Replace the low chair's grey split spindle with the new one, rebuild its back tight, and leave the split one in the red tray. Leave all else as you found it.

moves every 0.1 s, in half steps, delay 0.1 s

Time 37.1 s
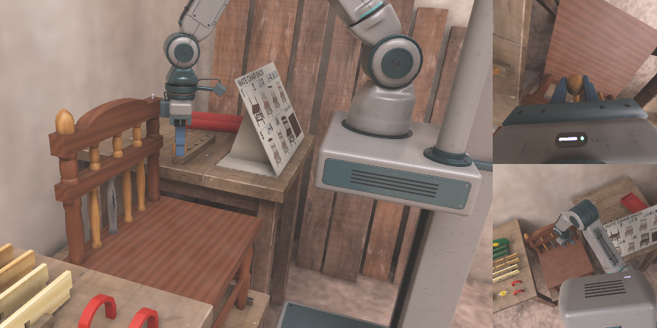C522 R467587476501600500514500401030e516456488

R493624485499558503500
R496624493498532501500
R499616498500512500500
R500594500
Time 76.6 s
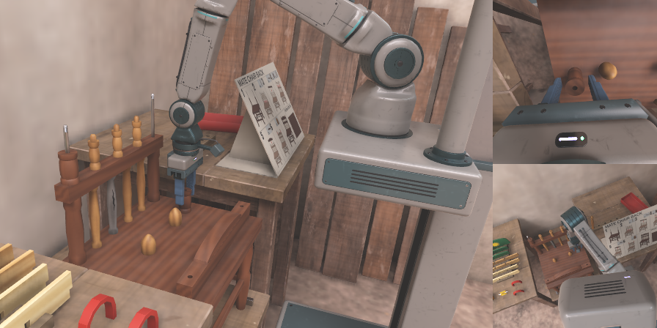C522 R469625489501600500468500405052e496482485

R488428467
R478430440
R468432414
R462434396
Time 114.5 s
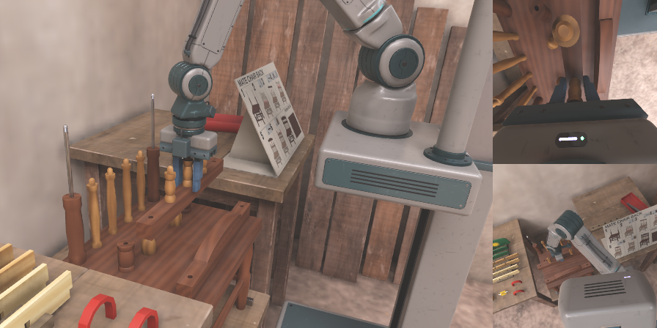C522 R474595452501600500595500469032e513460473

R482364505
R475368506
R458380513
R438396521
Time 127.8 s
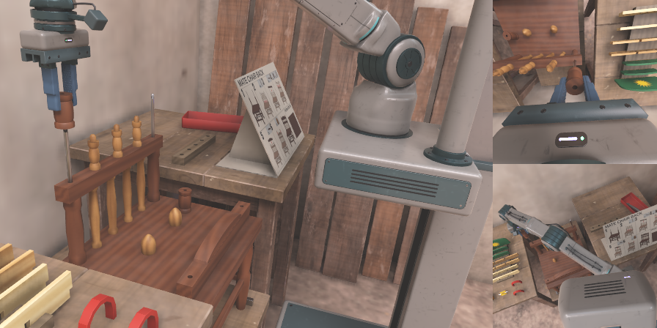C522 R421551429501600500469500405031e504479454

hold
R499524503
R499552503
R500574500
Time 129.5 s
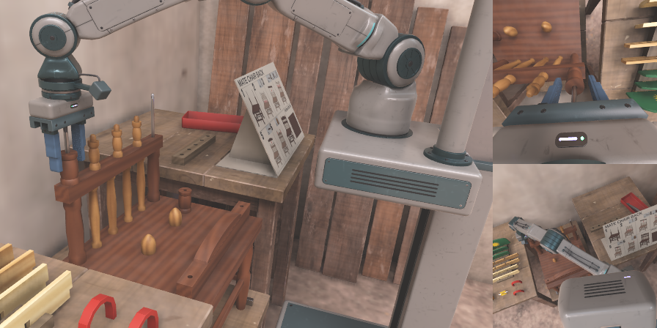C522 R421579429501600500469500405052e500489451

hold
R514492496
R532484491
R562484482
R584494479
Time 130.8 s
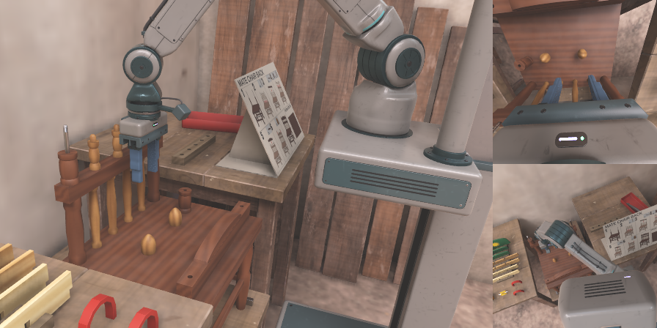C522 R454593452501600500469500405052e510467459

R544562612
R546562611
R543558603
R538552592
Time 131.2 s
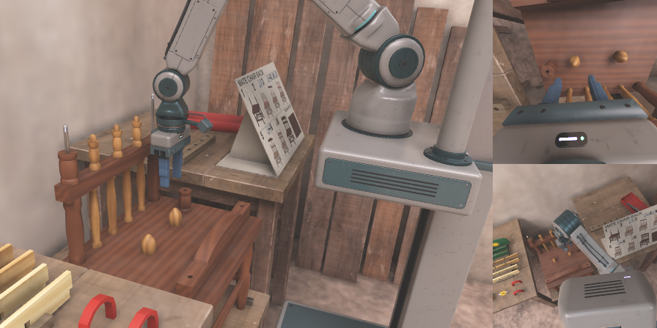C522 R462605473501600499469500405052e505469473

R529538567
R518524543
R509510521
hold
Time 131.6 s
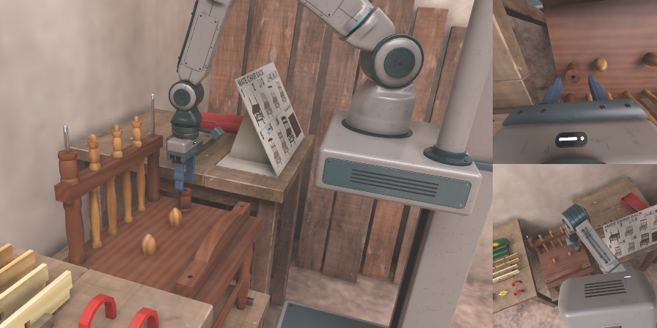C522 R469614489501600499469500405052e501473485

R500500500
hold
R500504500
R500524500
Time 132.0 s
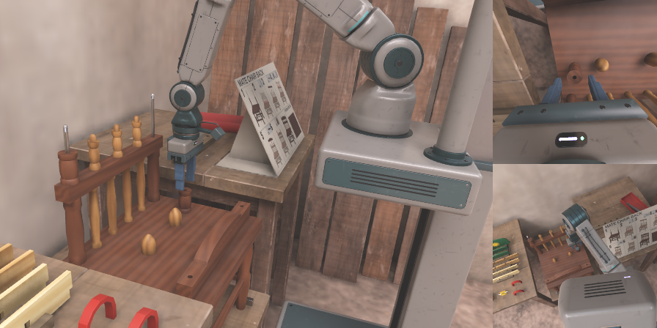C522 R469614489501600499469500405052e501474486

R500544500
R500548500
R498538501
R500520500
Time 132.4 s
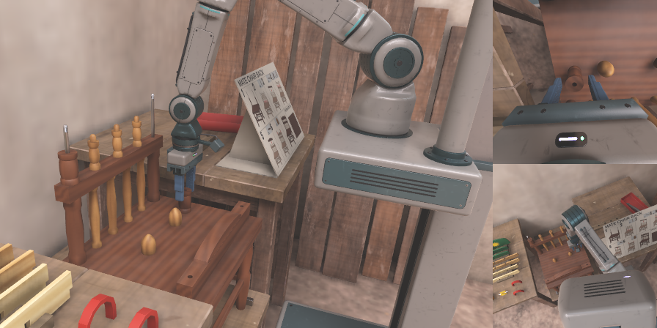C522 R469623489501600499469500405052e498480486

hold
R500500500
R500500500500500500460
R500500500500500500460
R500500500500500500460
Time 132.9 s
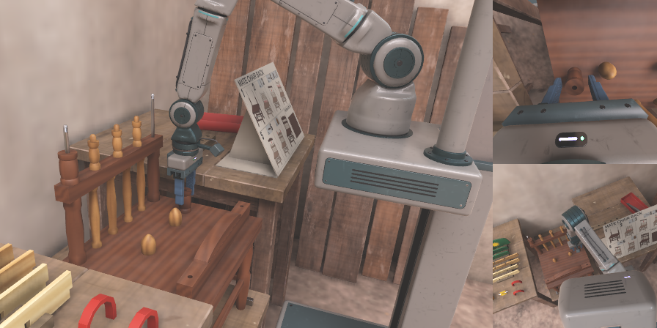C522 R469625489501600499469500405043e496482486

R500500500500500500490
R500500500500500500490
R500498500500500500490
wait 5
R501470502
R501436502
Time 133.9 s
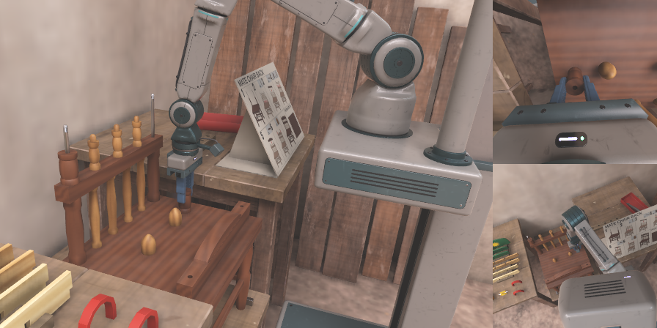C522 R469624489501600499469500405031e496482486

R500402500
R500380500
R500368500
R503364501
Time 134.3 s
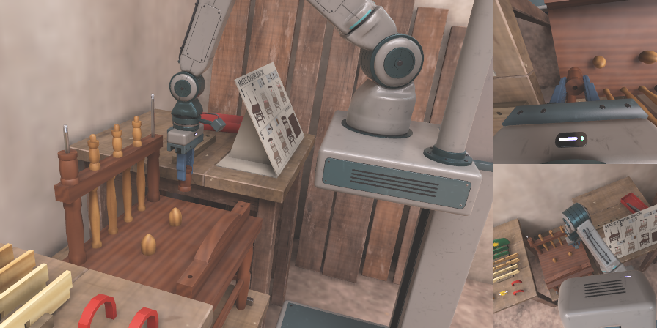C522 R468605489500600499469500405031e506467485

R500362500
R500362500
R500364500
R498366501
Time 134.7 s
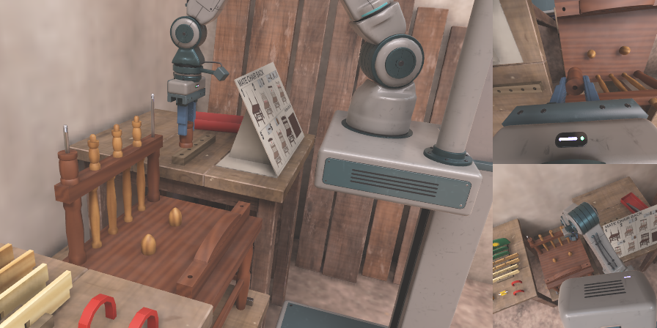C522 R469575489500600499469500405031e525449483

R487376509
R470394517
R441426534
R416456547
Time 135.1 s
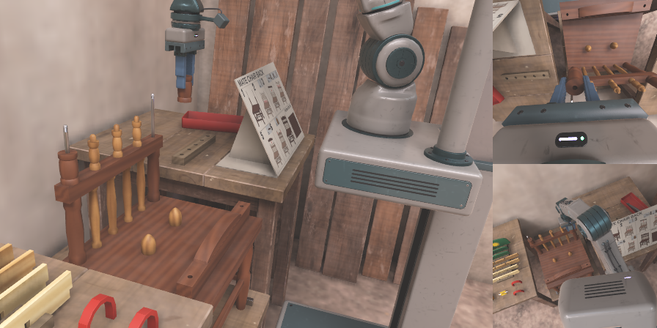C522 R467551490500600499469500405031e538440484

R413482549
R424498542
R452514526
R477526512
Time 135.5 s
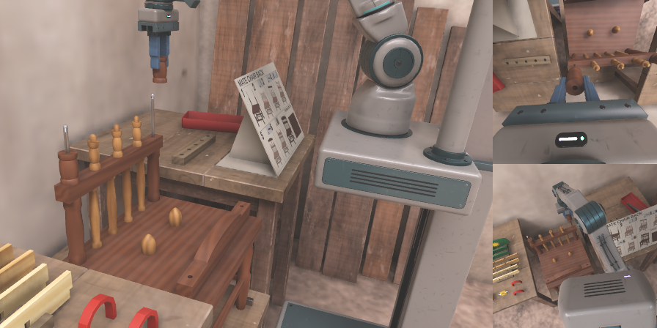C522 R449543500501600499469500405031e527447487

R492532505
R497532502
R500526500
R502518499
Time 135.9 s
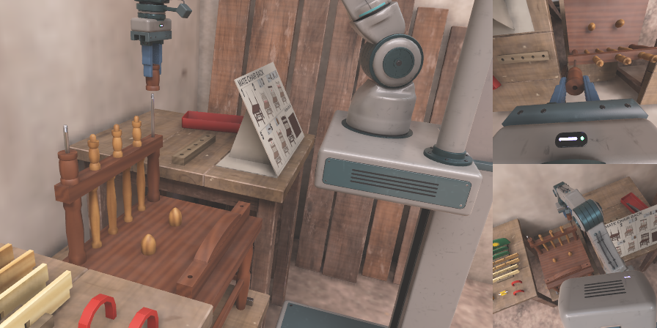C522 R445549502501600499469500405031e522450488

R502510499
hold
hold
hold
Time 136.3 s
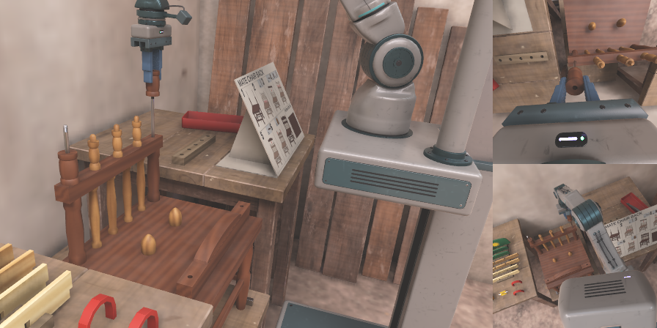C522 R445552502501600499469500405031e521451488

R501524502
R500552500
R500574500
R500582500
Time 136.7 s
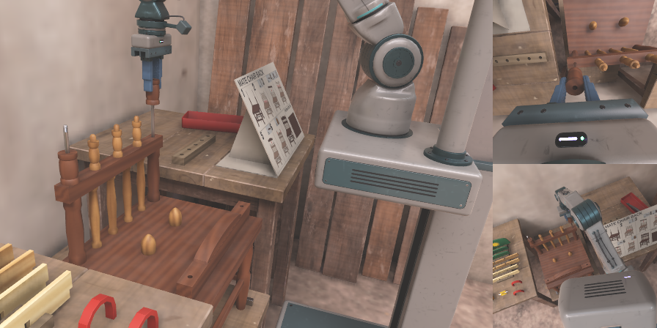C522 R445559502501600499469500405031e519453488

R500582500
R500572500
R500554500
R500536500
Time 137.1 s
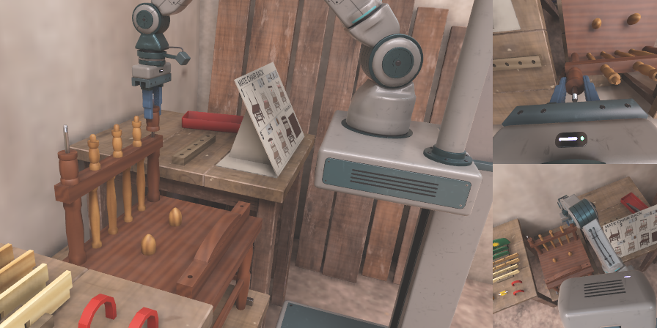C522 R446576502501600499469500405031e512460489

R500518500
hold
hold
R500500500500500500521
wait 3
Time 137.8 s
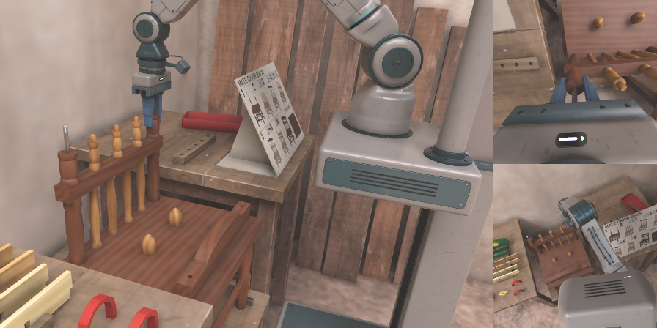C522 R445579502501600499469500405031e510462490

hold
hold
hold
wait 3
R516492495
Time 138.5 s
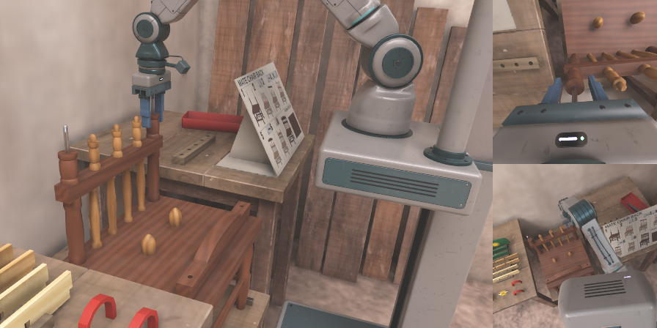C522 R445579502501600499469500405052e510462490

R536484489
R566486477500498500500
R592498465500492500500
R604522447500466500500
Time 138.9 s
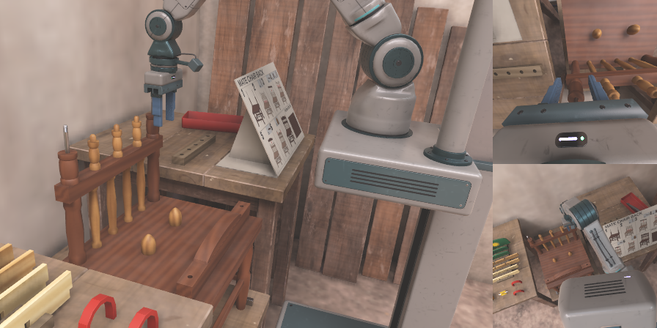C522 R456577498501600499470500405052e515457488

R603544434500438500500
R592562424500414500500
R581572419500400500500
R578578419502394499500
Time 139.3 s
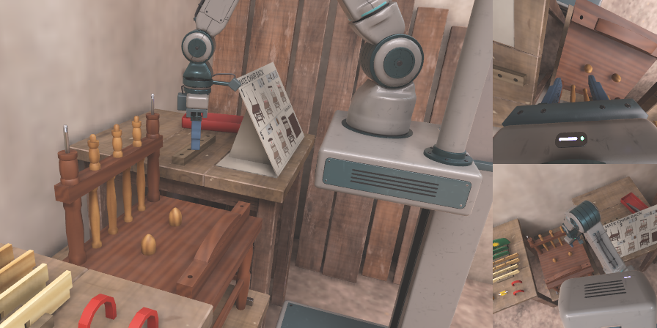C522 R477587484500600500521500402052e521451486

R577578420502394499500
R572574423499400498500
R566566429499412498500
R550548449500434500500
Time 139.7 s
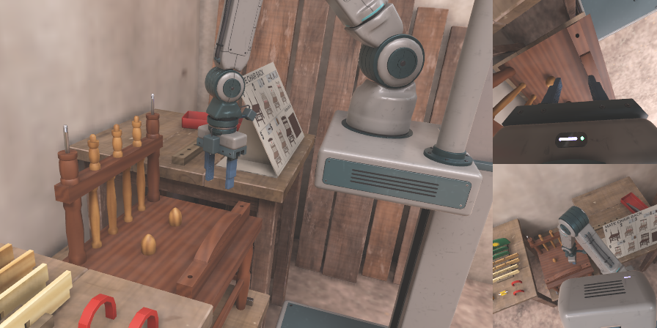C522 R493604467501600500583499444052e514458477

R532530468500458500500
R515514486500480500500
hold
hold
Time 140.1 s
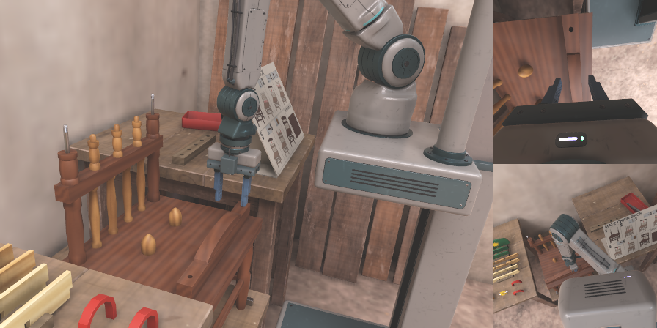C522 R499610461501600500595499469052e511464466

hold
hold
R492514477
R484528453
R479540435
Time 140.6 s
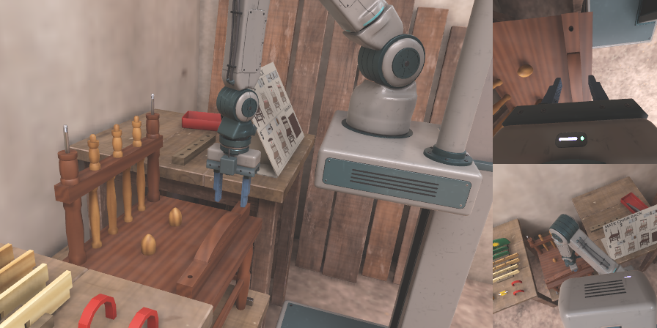C522 R498611459501600500595499469052e510465465

R478548433
R486562452
R492572477
R496562493498500501500
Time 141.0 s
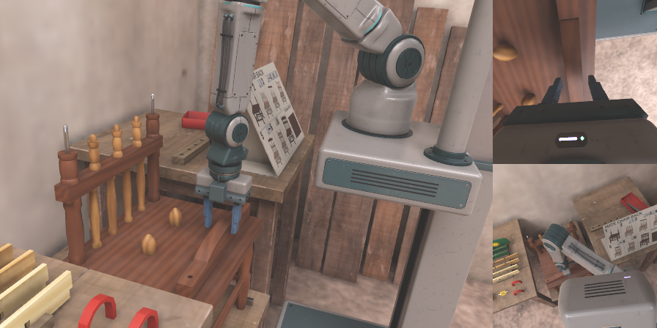C522 R494621447501600501595499469052e506476454

R500544500
R501522502
hold
hold
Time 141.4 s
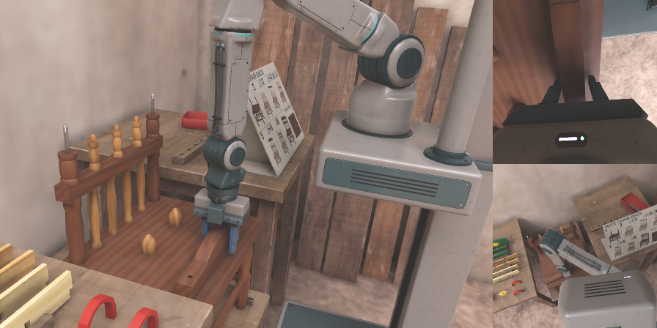C522 R494632446501600500595499469052e502485450

R500498500500500500460
R500500500500500500460
R500500500500500500460
R500500500500500500490
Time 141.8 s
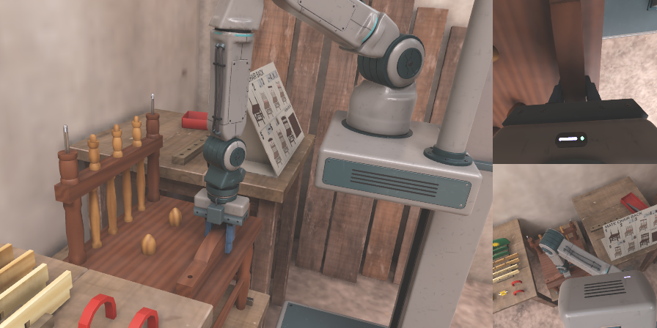C522 R494632446501600500595499469031e502485450

R500500500500500500490
R500500500500500500490
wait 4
R500474500
R500442500
R500408500
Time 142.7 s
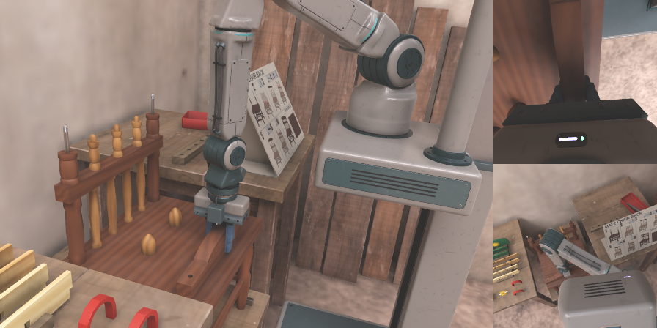C522 R494630446501600500595499469032e503483451

R501384502
R497368502
R491364504e572398563
R484364505e576410565
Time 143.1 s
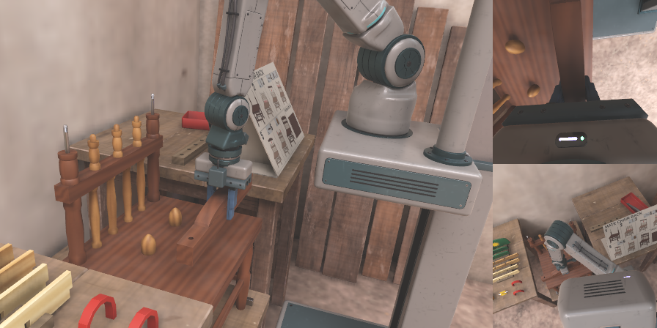C522 R494607446501600500595500469032e513463460

R478366507e576422565
R472368511e576436558
R464370514
R445380519
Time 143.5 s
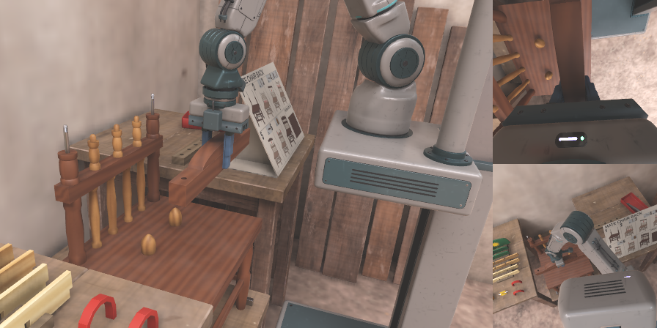C522 R489578447501600500595499469032e530446473

R425396524
R401424531
R384448537
R375470543
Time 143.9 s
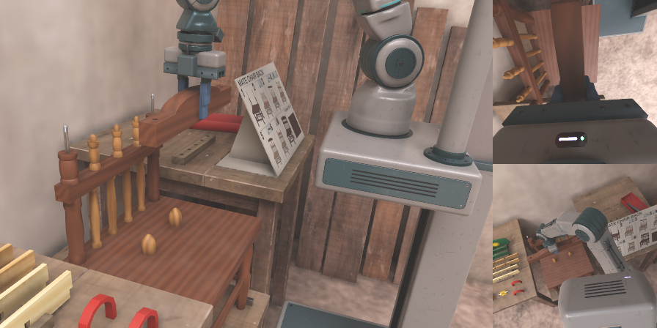C522 R474556452501600500595499469031e535442480

R373482544
R381488541
R394490535
R419502526
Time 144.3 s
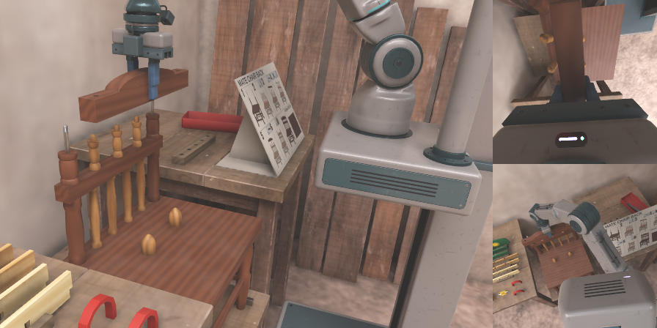C522 R447552461502600500595498469032e521452484

R445514519
R470524510
R488528503
R498518501
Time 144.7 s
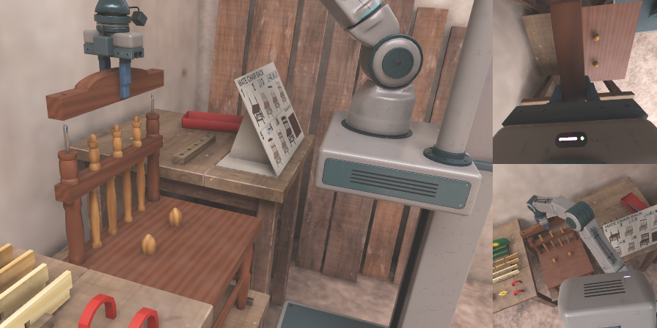C522 R434554465501600500595499469032e512460485

hold
hold
R502496499
hold
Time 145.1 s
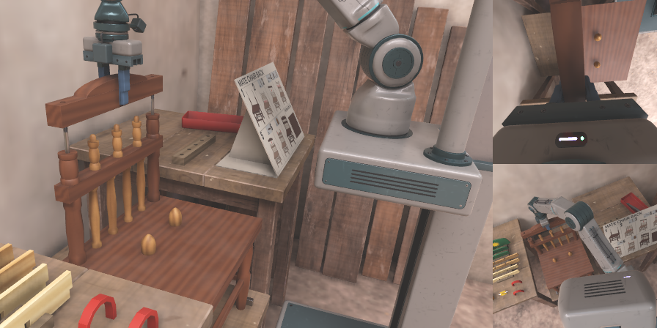C522 R433557466501600500595499469032e511461485

R502498499
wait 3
R502500499
R502504499
R500508500
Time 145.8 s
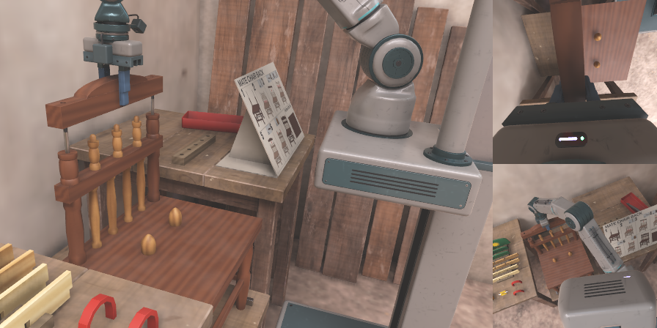C522 R433558465501600500595499469032e511461485

R501508502
R501508502
R500506500
R500508500
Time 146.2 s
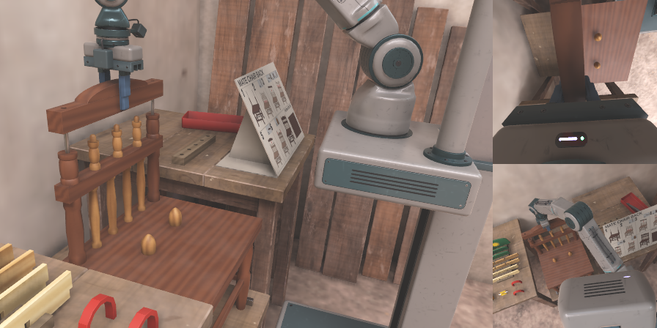C522 R434560465501600500595499469032e510462485

R500508500
R502508499
R502508499
R500508500
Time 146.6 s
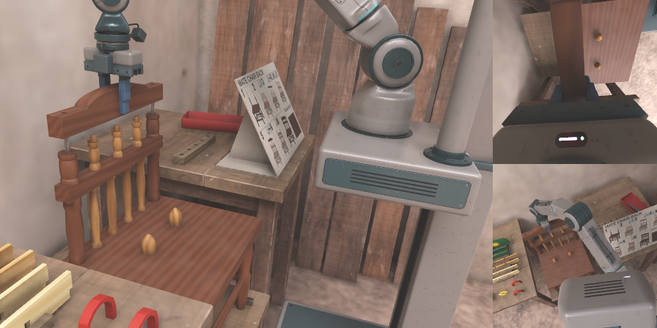C522 R433563465501600500595499469032e509463485

R500508500
R500508500
R502508499
R503508501
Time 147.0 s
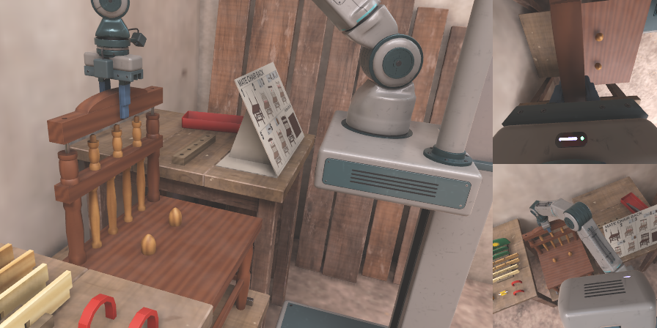C522 R433565465501600500595499469032e508464485

R502508499
R500508500
R500508500
R500510500
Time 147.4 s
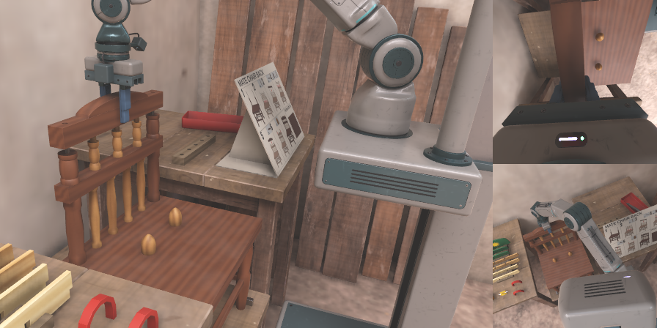C522 R433567465501600500595499469032e508465485

R503510501
R503508501
R500508500
R500508500
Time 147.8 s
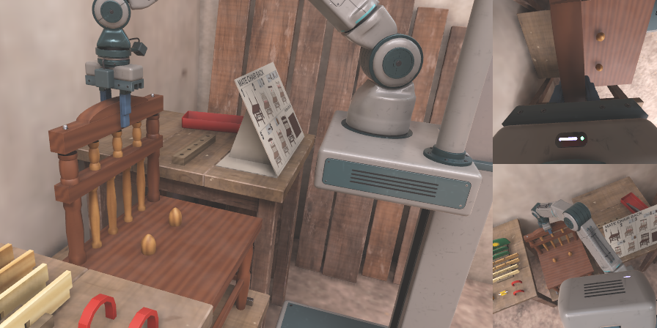C522 R434570465501600500595499469032e507466485

R500508500
R502508499
R502510499
R500498500
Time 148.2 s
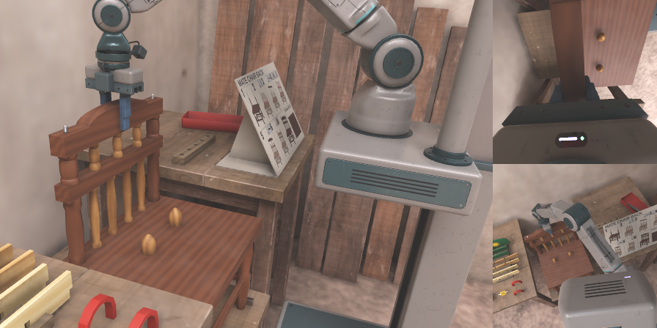C522 R433571465501600500595499469032e506467485

hold
hold
hold
hold
hold
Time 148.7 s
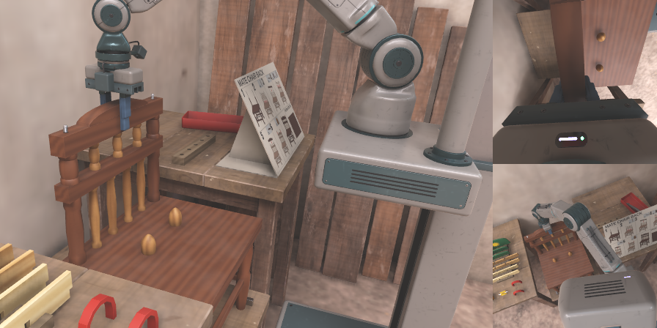C522 R433571465501600500595499469032e506467485

R502500499500500500520
hold
hold
hold
hold
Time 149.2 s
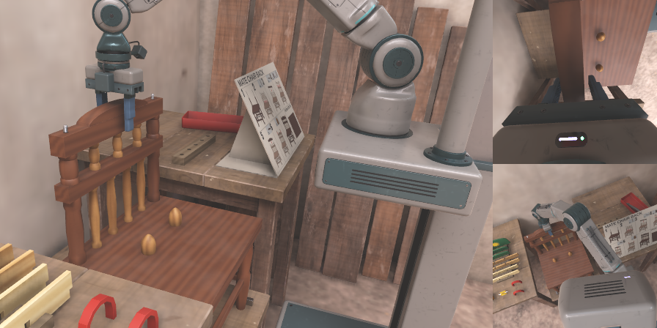C522 R434571465501600500595499469052e506467485

hold
hold
hold
R499500503
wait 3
R501468502
R501436502
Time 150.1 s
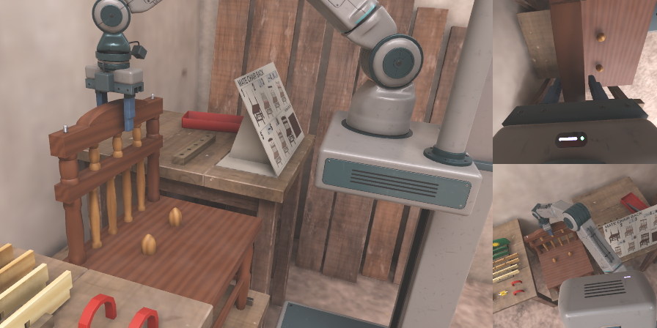C522 R434571465501600500595499469052e506467485

R507418500500504500500
R516424499500508500500
R541452497500520500500
R570484498500534500500
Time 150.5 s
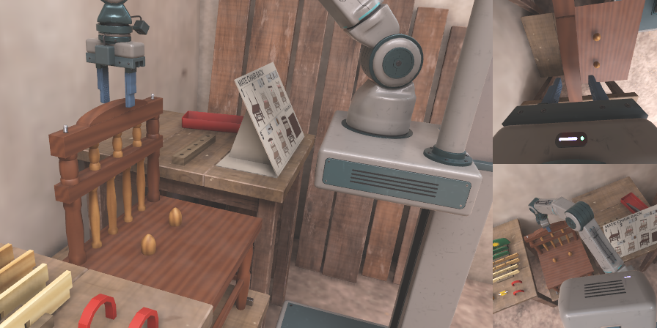C522 R435556466501600500594499466052e512460485

R598512496500550500500
R610536498500562500500
R593568504499570498500
R563596509499572498500
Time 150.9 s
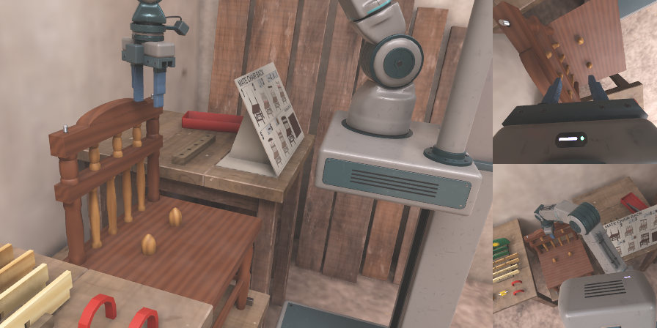C522 R454558465500600500577500436052e525449483

R532622513499574498500
R515634516502572499500
R507638519502572499500
R507638519500572500500
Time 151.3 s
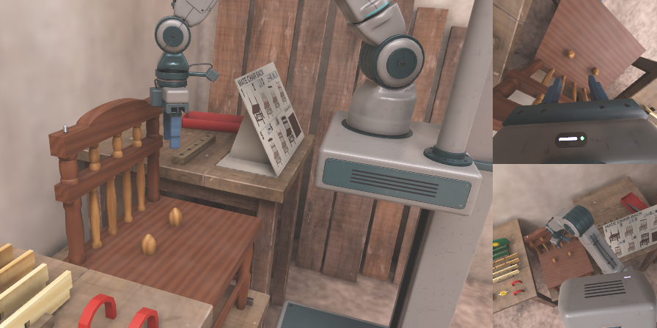C522 R463579467501600500538499407052e517455478

R507630519498568501500
R506616517498560501500
R503586512500544500500
R502556506501528502500
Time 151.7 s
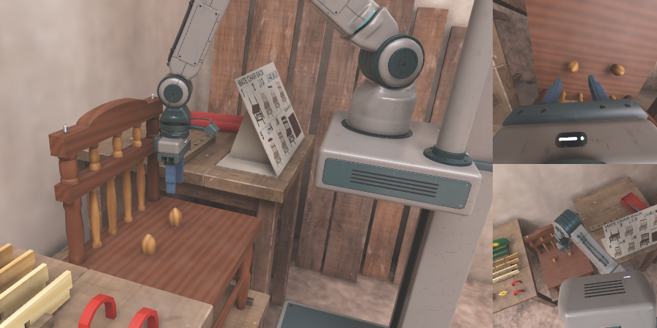C522 R465608471501600499487500401052e503472474

R501526502501514502500
hold
hold
hold
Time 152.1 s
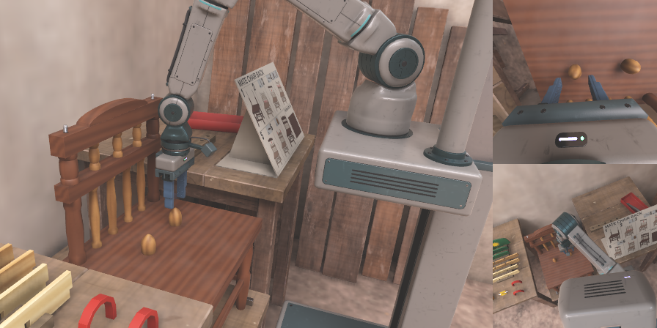C522 R465618472501600500468500405052e499478473

R500532500
R500562500
R500568500
R500552500
